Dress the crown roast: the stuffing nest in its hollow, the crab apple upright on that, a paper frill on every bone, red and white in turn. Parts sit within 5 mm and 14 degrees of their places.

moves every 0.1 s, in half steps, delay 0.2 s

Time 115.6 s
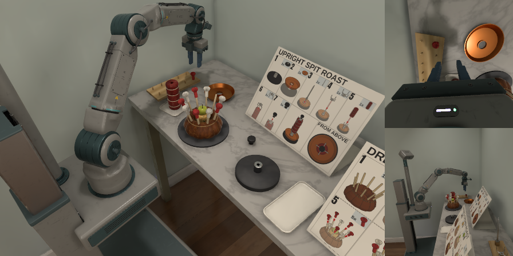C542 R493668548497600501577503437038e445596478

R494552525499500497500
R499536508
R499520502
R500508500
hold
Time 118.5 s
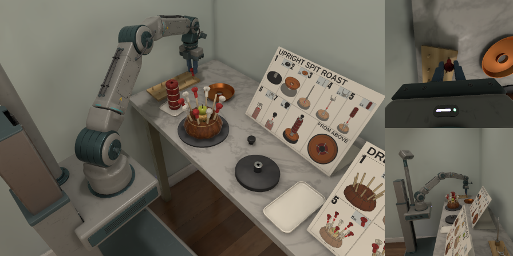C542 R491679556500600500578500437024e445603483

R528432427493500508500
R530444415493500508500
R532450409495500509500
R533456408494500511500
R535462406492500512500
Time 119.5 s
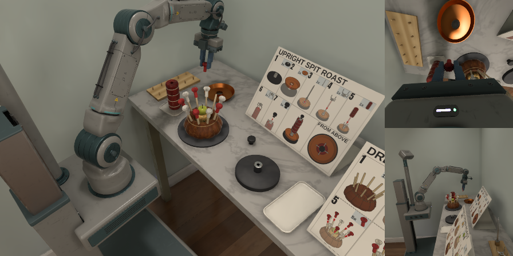C542 R507652511483598490577507436024e452583459

R534486397493500508500e511486468
R531496399495500509500e508486469
R527504406496500507500
R517518430496500505500
R506526458
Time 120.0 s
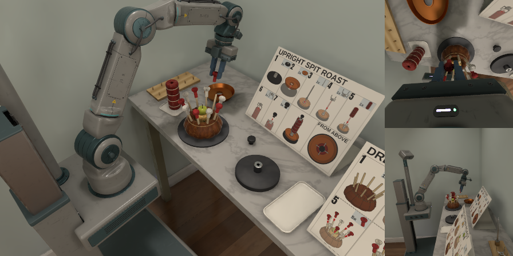C542 R515650485475596486576510436024e455578449

R498524480497500501500
R498518493
hold
hold
R498500499
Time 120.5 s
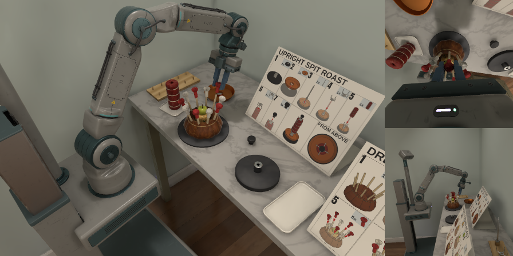C542 R515655479474595484576511436024e456578448

hold
R500500500
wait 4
R500504500
R500506500
R498510499
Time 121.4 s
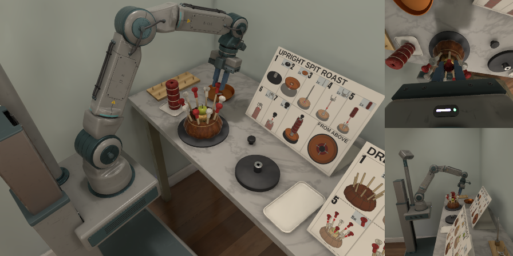C542 R515656479474595484576510436024e455578448

R496510499
R496510499
R499510497
R499510497
R497510497
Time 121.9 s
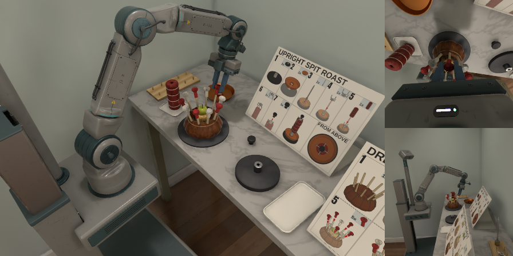C542 R514658478474595484576510436024e455578448

R496510499
R496510499
R499512497
R499510497
R499508497
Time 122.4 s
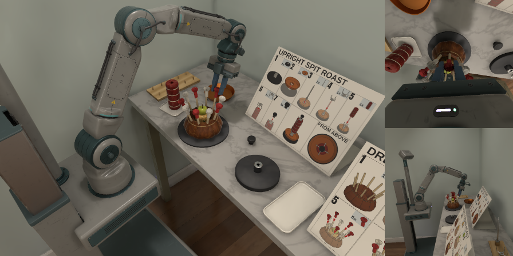C542 R514661478474595484576510436024e455578448

R498504499
hold
hold
hold
R500500500500500500510
R500500500500500500507
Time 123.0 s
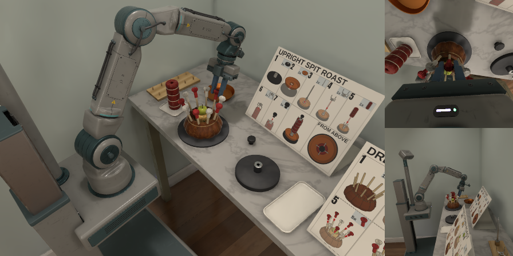C542 R513662478474595484576510436024e455578448

hold
hold
hold
hold
R505476504
R509454505500500500520
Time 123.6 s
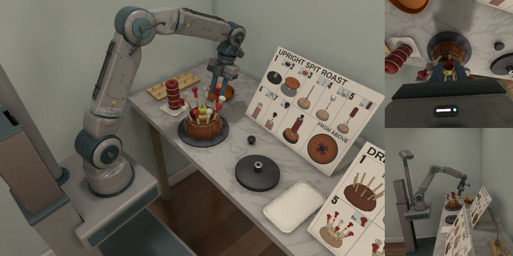C542 R513662478474595484576510436031e455578448

R501440496504500495500
R484438484505500491540
R464436467509500486540
R451442457510502482525
R445446450511502480500
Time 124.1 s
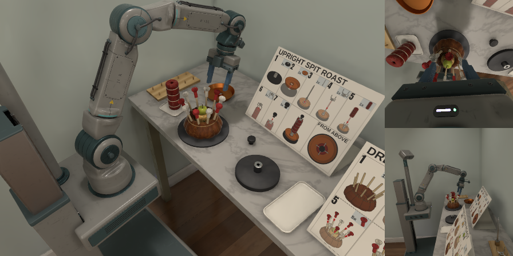C542 R512649476478597487576509436091e448571441

R444450448511500478500
R444454448511500480500
R447458451509502484500
R458468463508500490500
R472480476504500495500
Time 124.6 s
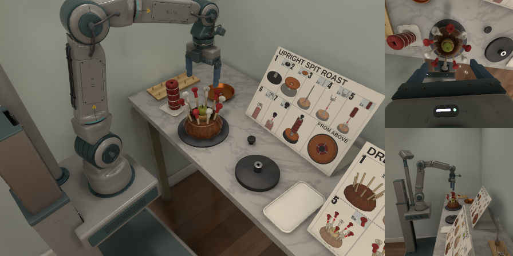C542 R497636463496600497577501436105e425561416

R485492487501500498500
hold
hold
hold
hold
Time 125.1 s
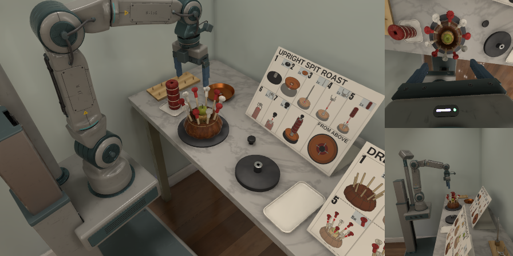C542 R492633458500600500577500436105e420561409

hold
hold
hold
hold
hold
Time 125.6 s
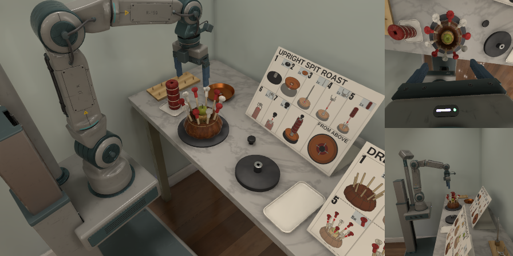C542 R492633458500600500577500436105e420561410

hold
hold
hold
hold
hold
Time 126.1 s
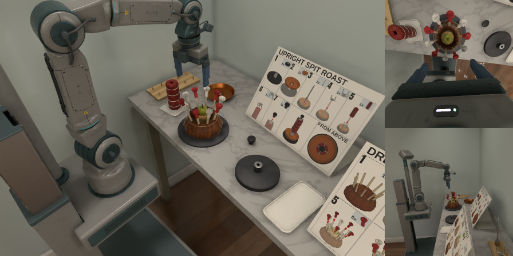C542 R492633458500600500577500436105e420561410

done
